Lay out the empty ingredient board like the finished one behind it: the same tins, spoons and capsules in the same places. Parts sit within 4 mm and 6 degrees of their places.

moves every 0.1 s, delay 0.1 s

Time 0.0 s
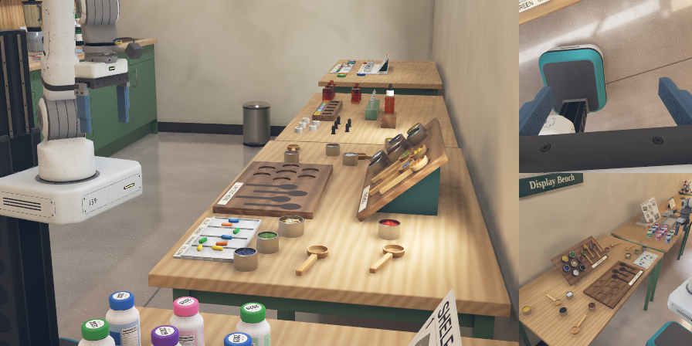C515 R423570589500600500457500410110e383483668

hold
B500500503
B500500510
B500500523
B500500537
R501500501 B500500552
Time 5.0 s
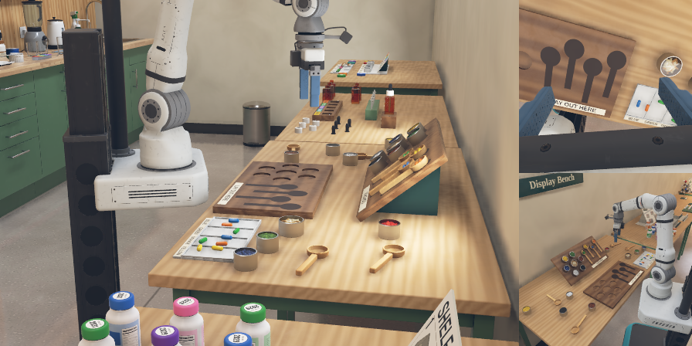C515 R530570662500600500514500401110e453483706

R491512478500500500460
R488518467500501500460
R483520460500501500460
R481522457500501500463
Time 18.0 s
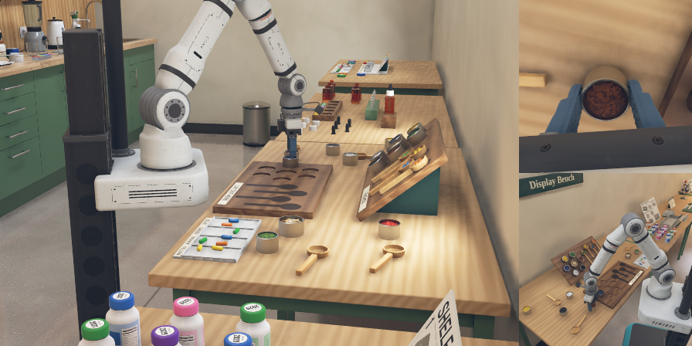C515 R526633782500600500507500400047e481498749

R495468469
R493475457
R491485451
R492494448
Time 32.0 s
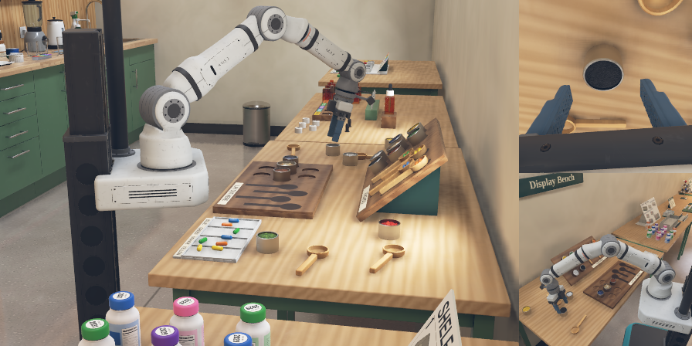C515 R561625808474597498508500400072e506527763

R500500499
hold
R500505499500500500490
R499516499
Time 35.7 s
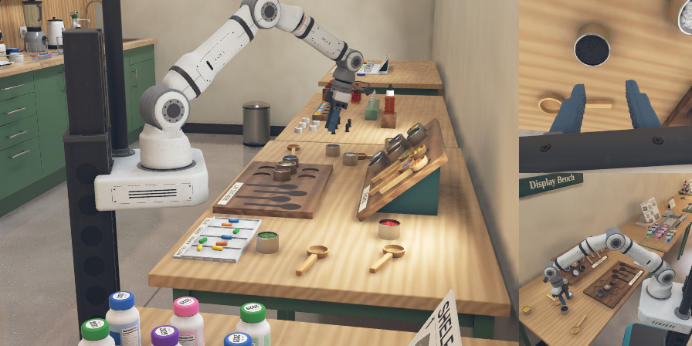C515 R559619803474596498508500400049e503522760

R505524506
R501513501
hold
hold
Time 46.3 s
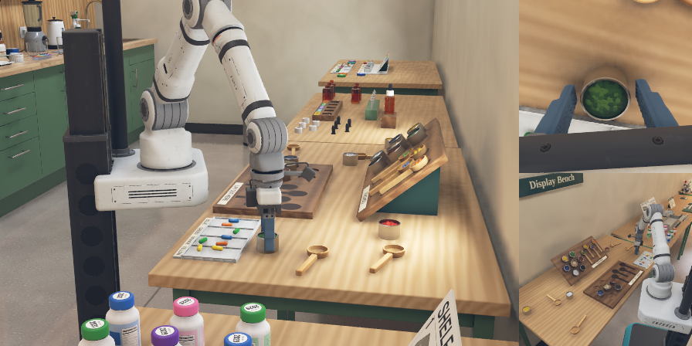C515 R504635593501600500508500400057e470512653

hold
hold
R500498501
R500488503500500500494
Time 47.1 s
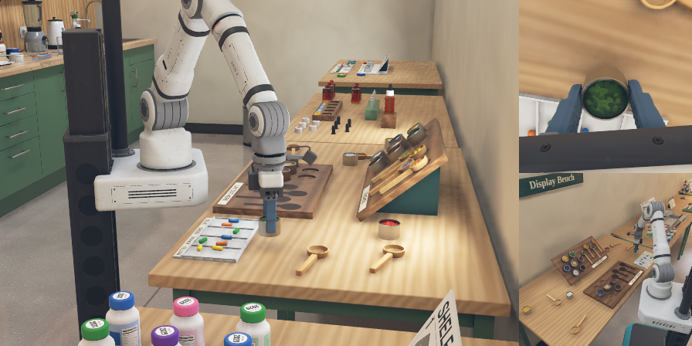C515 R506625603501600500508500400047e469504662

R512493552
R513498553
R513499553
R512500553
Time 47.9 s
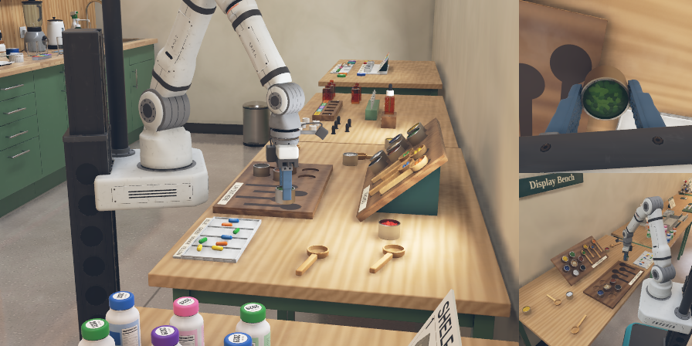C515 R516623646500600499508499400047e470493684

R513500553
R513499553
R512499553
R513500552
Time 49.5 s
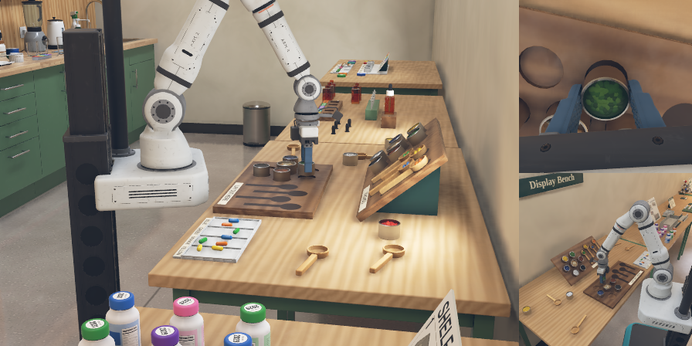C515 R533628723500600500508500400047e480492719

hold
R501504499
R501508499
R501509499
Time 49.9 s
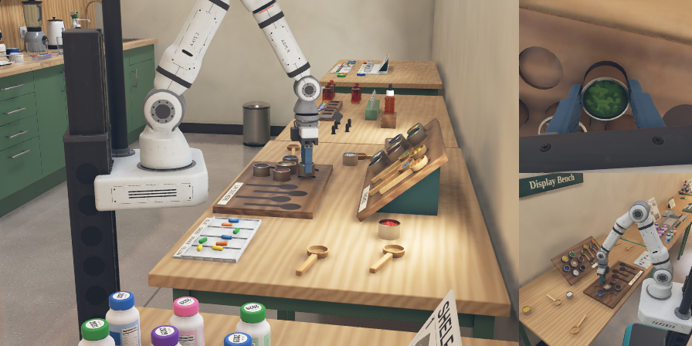C515 R533629722500600500508500400047e482493719

R500507500
R500504500
hold
hold
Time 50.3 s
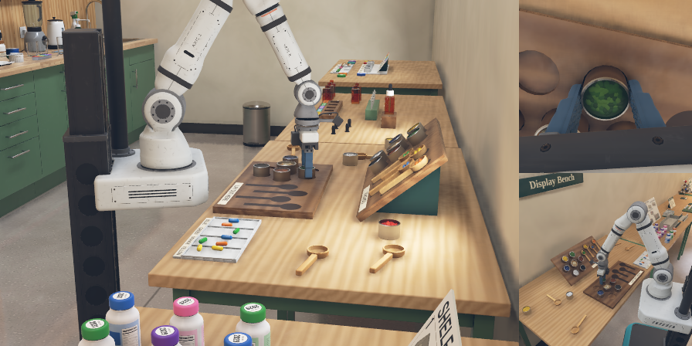C515 R534631722500600500508500400047e484494719

R500500500500500499516
hold
hold
hold
hold
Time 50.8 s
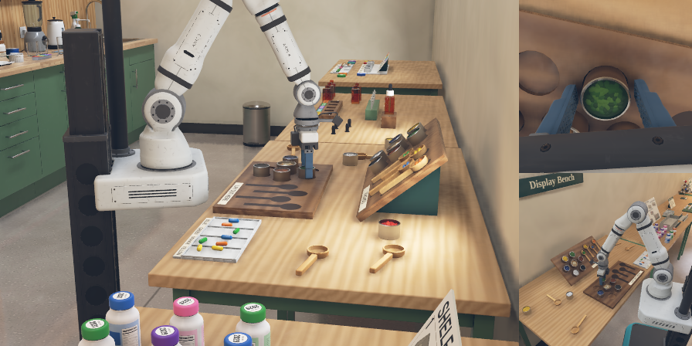C515 R534632722501600500508500400063e484493719

hold
R500493501
R502481503
R509474511500500499500
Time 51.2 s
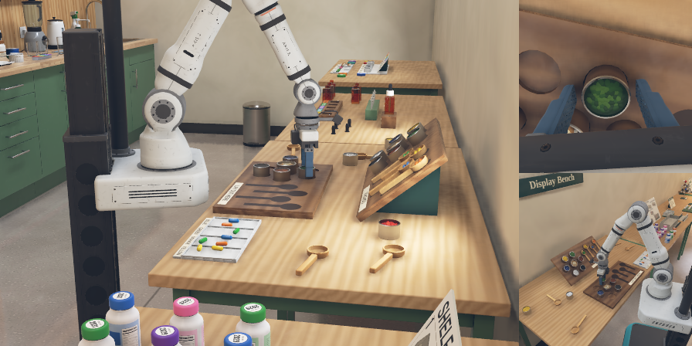C515 R534629723501600500508500400063e483493719

R519475525500500497500
R528482537501500496500
R533490542501500496500
R534496542500500495500
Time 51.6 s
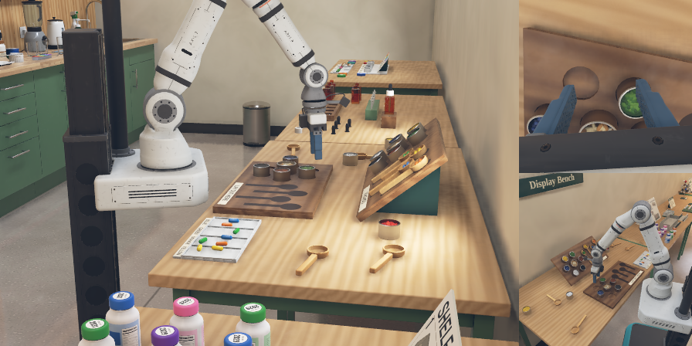C515 R543620735506600501508500400063e478491723

R534498543500500494500
R534499544501500494500
R534499543501500494500
R534500543501500493500
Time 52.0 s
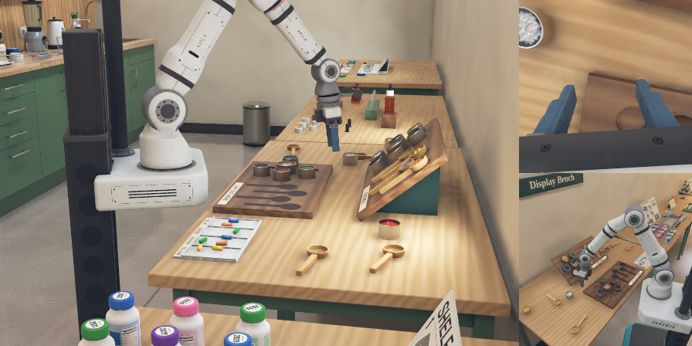C515 R558619753513599500508499400063e485495732

R534500543501500493500
R534499543501500493500
R534499543501500493500
R534499543501500493500
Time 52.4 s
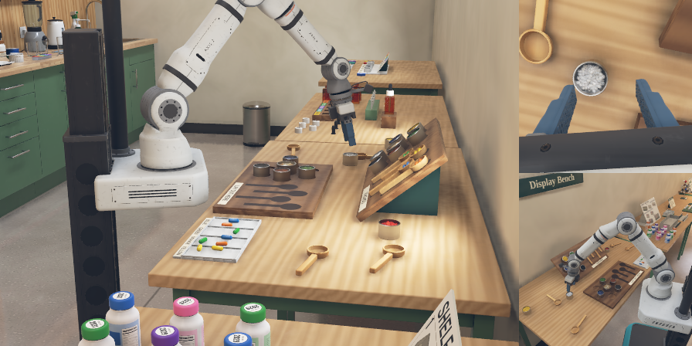C515 R574619775524597501507499400063e493504743

R534499543501500493500
R534499542501500493500
R534499542501499493500
R534499543501499493500
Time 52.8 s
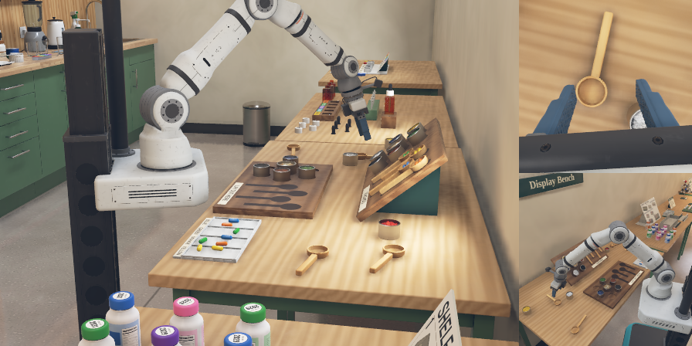C515 R587619791532595502507500400063e498512751

R534499543501500493500
R534499543501500493500
R534500543501500494500
R533503541501500495500
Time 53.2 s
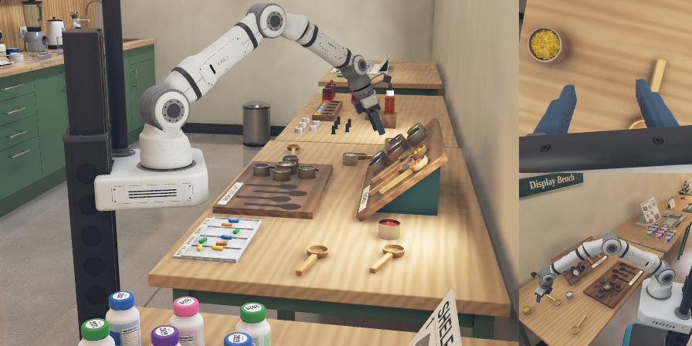C515 R602619810541591503508500400063e505525761

R532506540500500495500
R526509533500500496500
R518514523501500497500
R510512512
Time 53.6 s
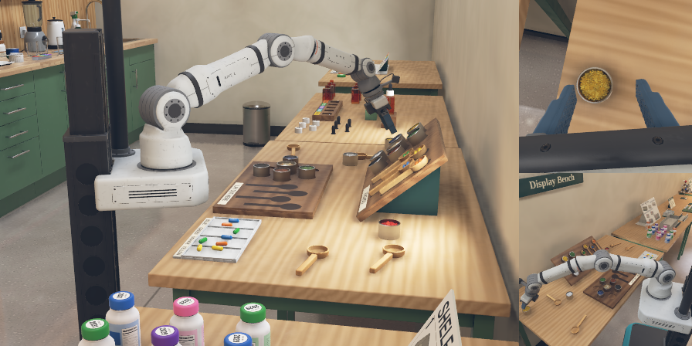C515 R614623827546589504507500400063e513551772

hold
hold
hold
hold
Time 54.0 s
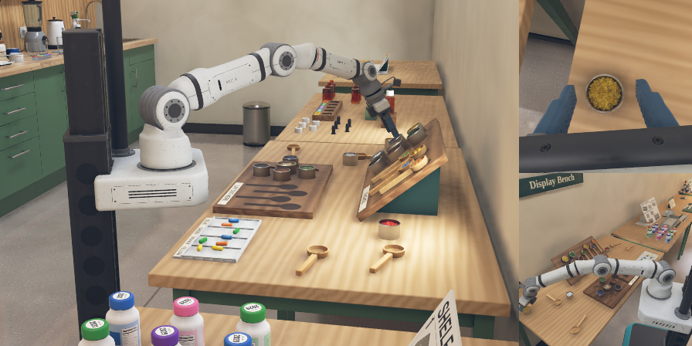C515 R615625828547588504508500400063e513554773

R501512501
R502523503
R501525503
R500518501
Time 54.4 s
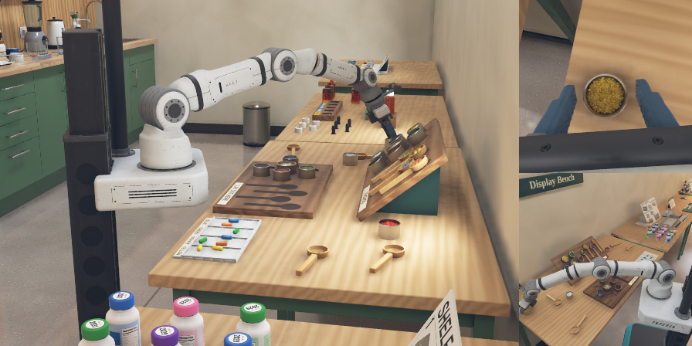C515 R616633829547588504508500400063e514560774

R500509499
hold
hold
hold
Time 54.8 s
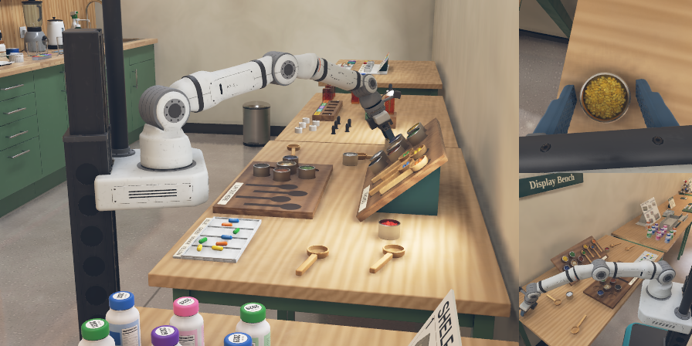C515 R616635829547588504508501400063e515561774

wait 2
R499500500500499500479
hold
R500499500
hold
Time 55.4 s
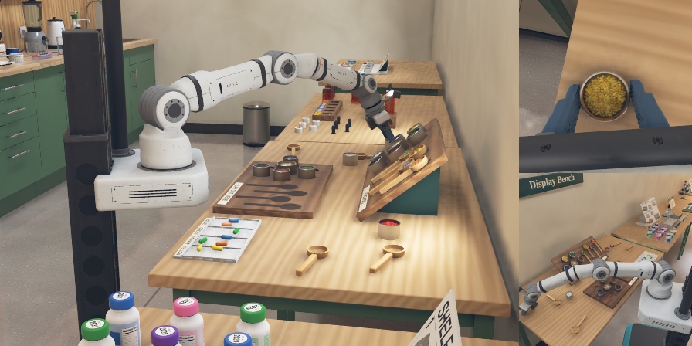C515 R616635829547588504508500400047e515560774

hold
hold
R500493500500500500494
R499480499
R495467495500498500500
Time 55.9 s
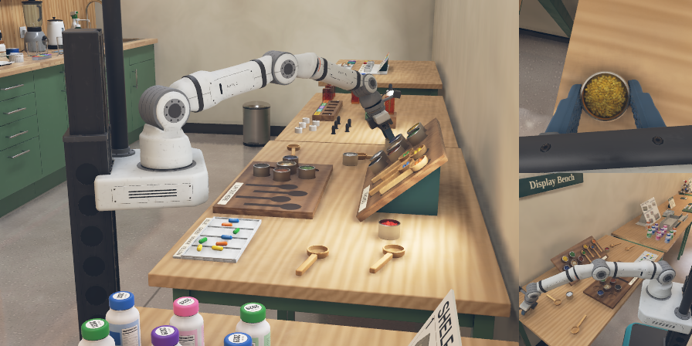C515 R616633829547588504508500400047e514558773

R489458489499494500500
R482459480499491500500
R474467471500489500500
R468479465500489500500
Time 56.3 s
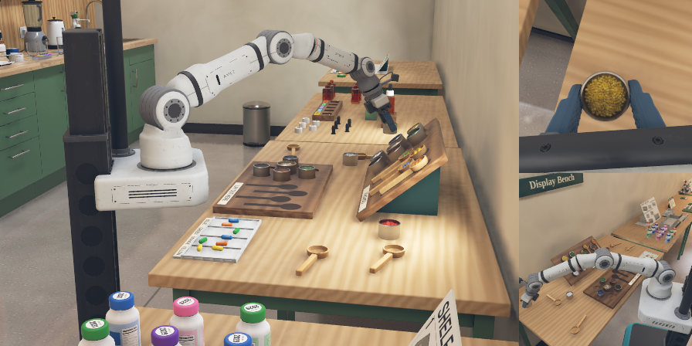C515 R612618824547588507516500401047e510541769

R465490461500488501500
R464497461500487501500
R464500460499487501500
R463501460499487501500
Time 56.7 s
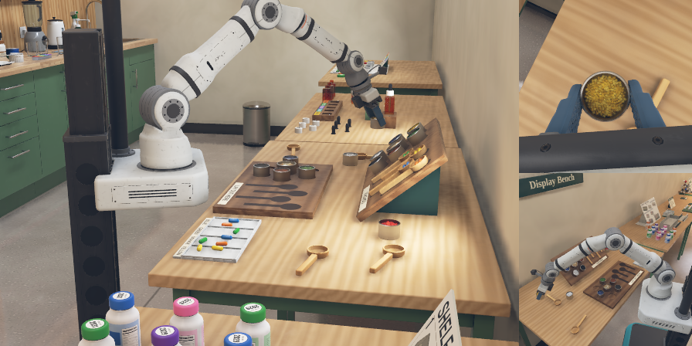C515 R596612806545588518536500407047e498512753

R463501461500486501500
R463500461500486501500
R464500460499486501500
R464500461499485500500
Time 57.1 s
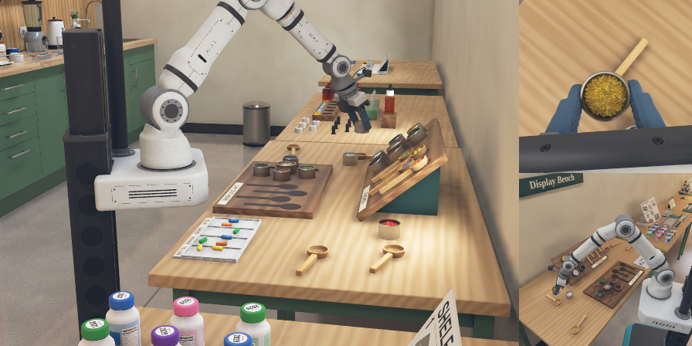C515 R580612788540588526554500416047e489501741

R464501461500485500500
R464500460500485500500
R464500460500486501500
R463500461500486501500
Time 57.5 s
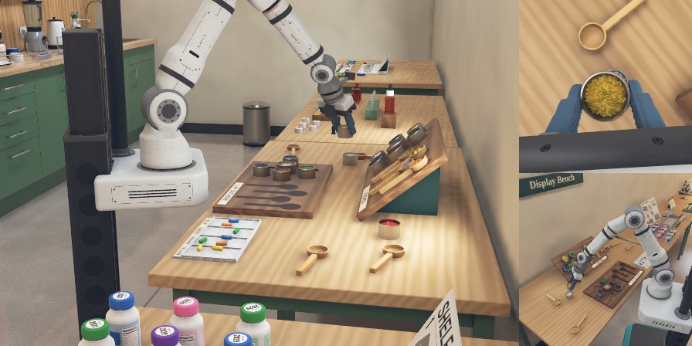C515 R566612773535588533569500428047e483495733

R464501461500486500500
R464504461499487500500
R465509461499488500500
R468518465499489500500
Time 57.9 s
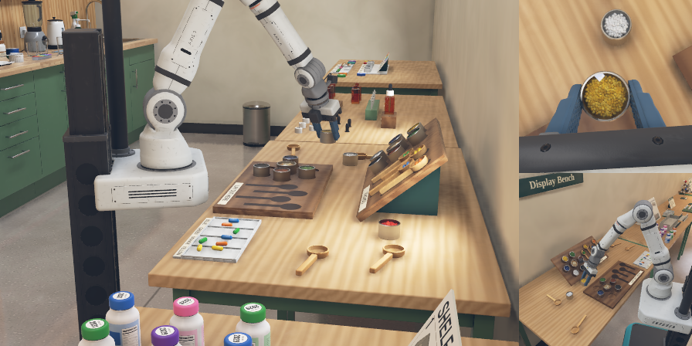C515 R548613754527588539583500444047e474489721

R474527471500490500500
R482531480500492500500
R491528489
R497520496499498500500
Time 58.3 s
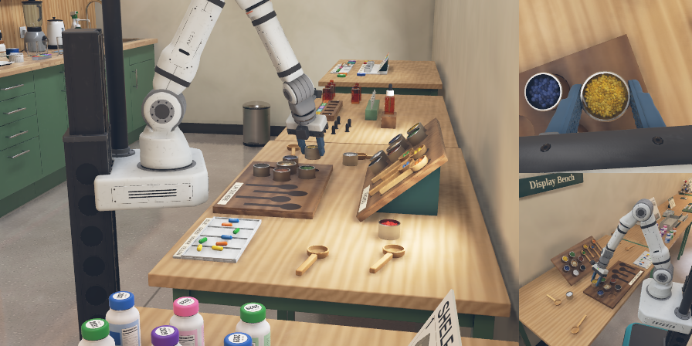C515 R539624742521588543589500455047e481492717

R499509499
hold
hold
hold
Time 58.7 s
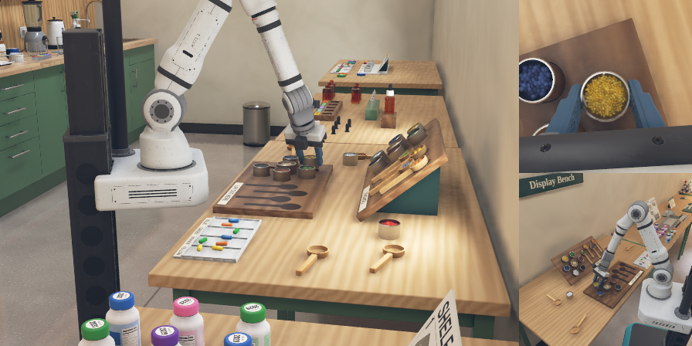C515 R538628742521588542590499456047e483493717

R500503501
R500506500500499501500
R500508500
R500508500
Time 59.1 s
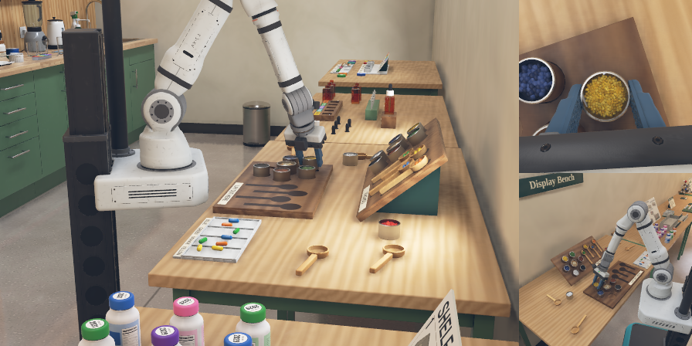C515 R538630742520588542590500457047e485494717

R500505500
hold
hold
R500501500500500500515
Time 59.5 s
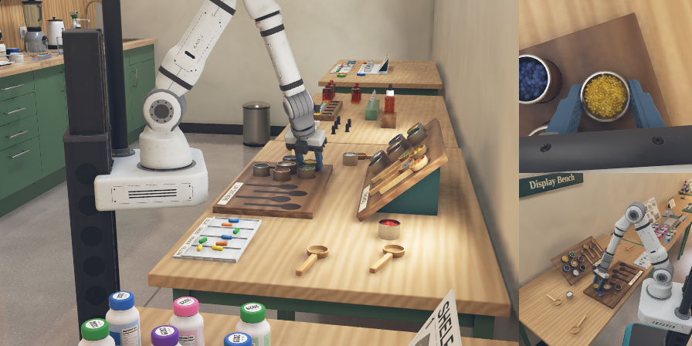C515 R538631742520588542590500457047e487495717

hold
hold
hold
R500499500
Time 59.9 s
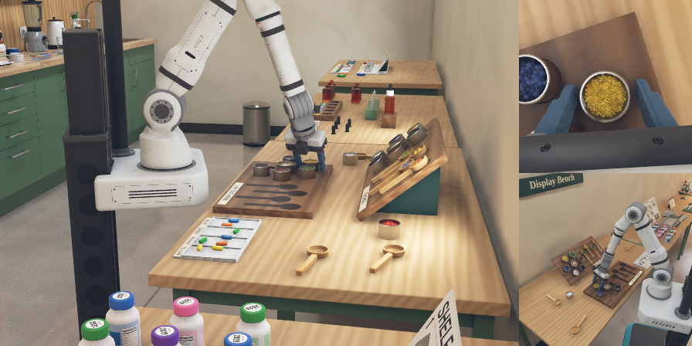C515 R538632742520588542590501457062e487495717

hold
R500493500500501500500
R500481500
R500467500499503500500
R501457500497507501500
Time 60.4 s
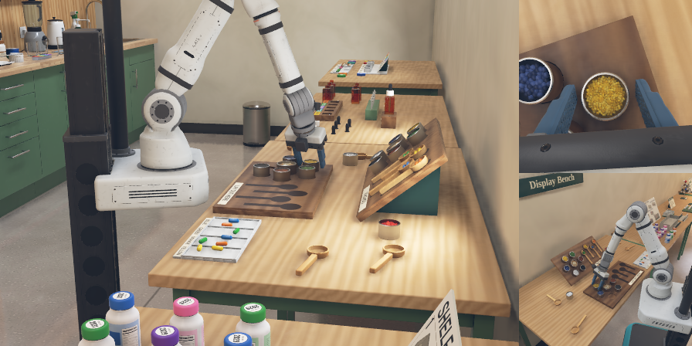C515 R538628742520588542590500456062e483493717

R502451502496510503500
R504450503495511503500
R506450504495512504500
R509451507495514504500
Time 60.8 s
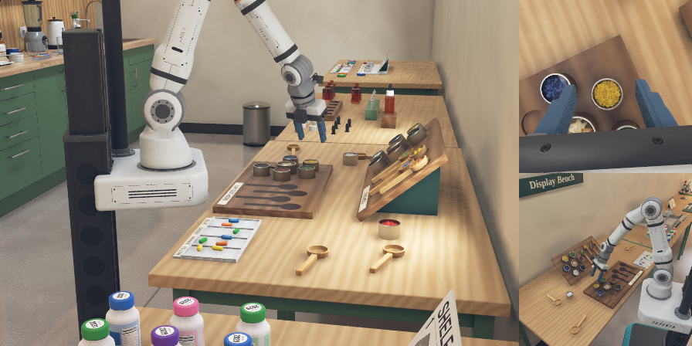C515 R539608743523591534584500445062e464485718

R514454511495515505500
R518457516495515505500
R524465522495516505500
R529474528496516506500
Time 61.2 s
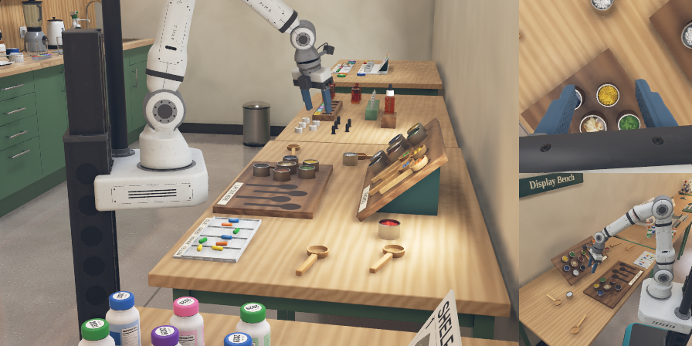C515 R546585749523595521568500427062e455483721

R533487532496516506500
R535499534496516506500
R533511533497516506500
R530523530498516506500
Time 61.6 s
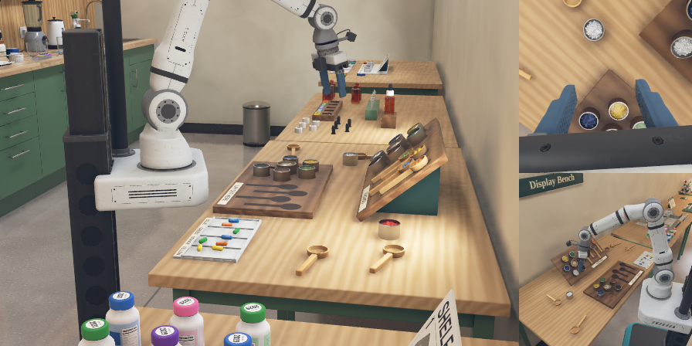C515 R559581761518598511552500414062e467486727

R524534525498515506500
R518542519498514506500
R513547514499514506500
R509550510499513505500
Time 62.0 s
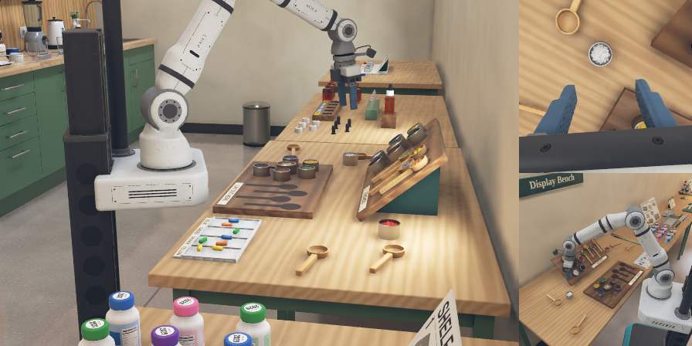C515 R570597773509600503529500404062e489500739

R506550507499512505500
R503548504500510504500
R501542502500508503500
R500533501500506502500
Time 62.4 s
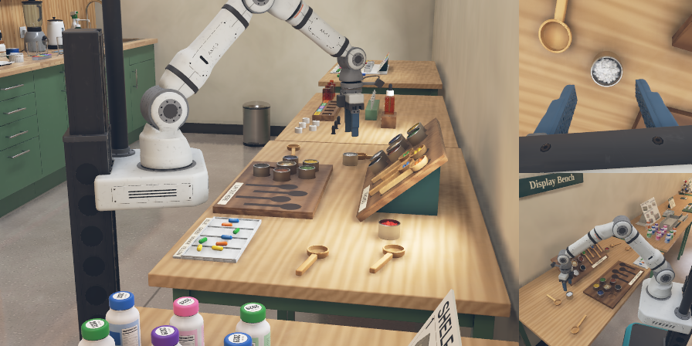C515 R572619776502600501512501401062e500510744

R500521501500503501500
R500509500
hold
hold
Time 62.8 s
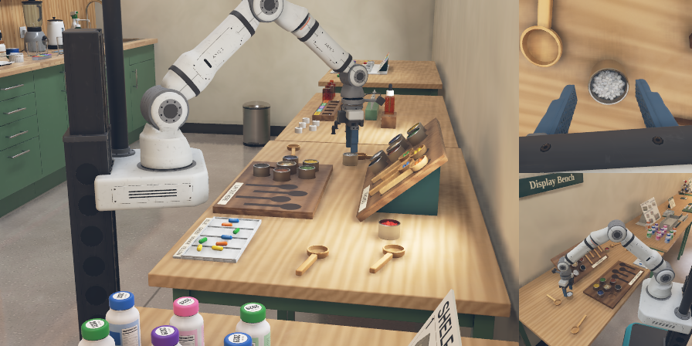C515 R572626776500600501508501400062e502513746

hold
R499510499
R498519498
R499521498500500501500
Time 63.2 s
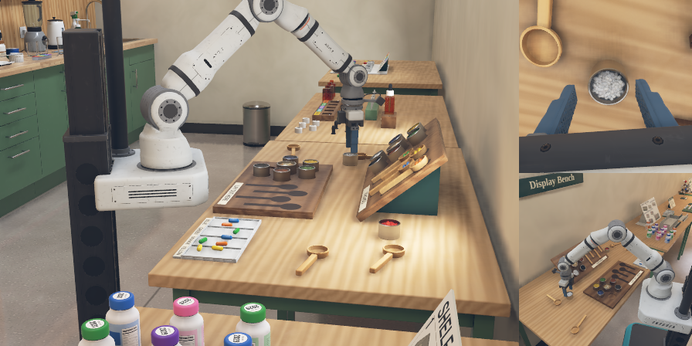C515 R572628776501600501508501400062e503513746

R499516499
R499509499
hold
hold
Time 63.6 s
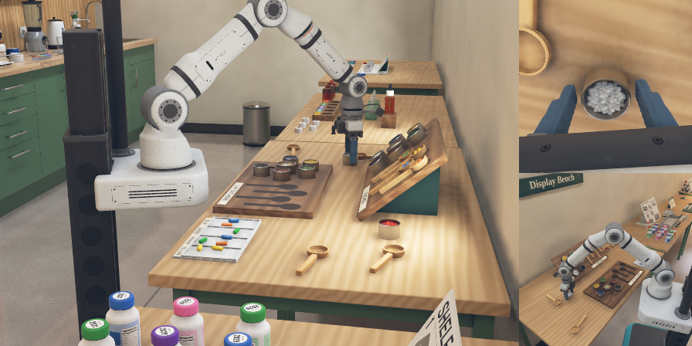C515 R572635775500600501508501400062e505517747

hold
R500499500500500500480
hold
hold
hold
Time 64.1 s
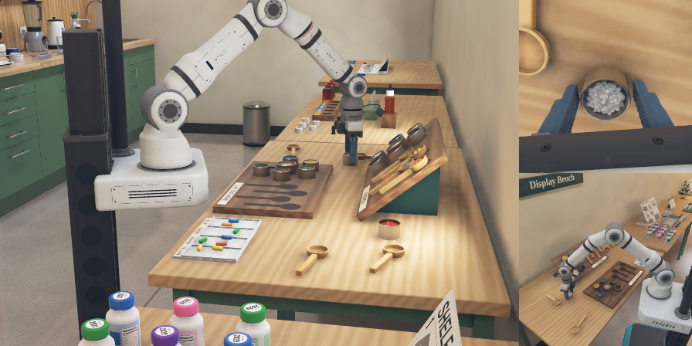C515 R572635775500600501508501400052e505516746

hold
hold
R499494500500500500494
R499482500
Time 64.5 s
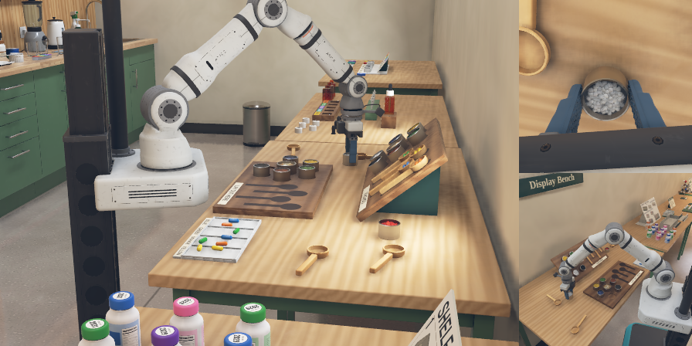C515 R572635775500600501508501400047e505516746

R493469497
R483462493
R471465488
R461475484
